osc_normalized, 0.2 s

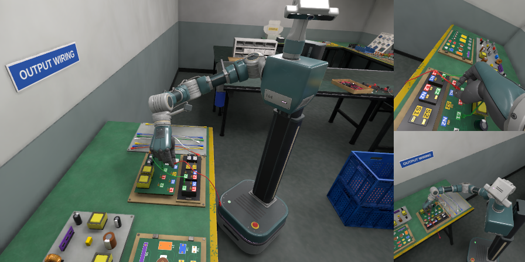R 629 -34 910, -16 25 -96, 74 67 5, 0, tips 15 37 124, 16 57 125, 6 45 63, -10 43 56, -22 42 50. Base. Camera 942 457 1425, -55 -64 -54, -78 62 5

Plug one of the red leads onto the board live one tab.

[0.084, -0.106, -0.162, 0.035, 0.044, 0.001, 1.00, 0.000, 0.000, 0.000, 0.000, 0.000, 0.000, 0.000, 0.000, 0.000, 0.000, 0.000, 0.000, 0.000, 0.000, 0.000, 0.000, 0.000, 0.000]
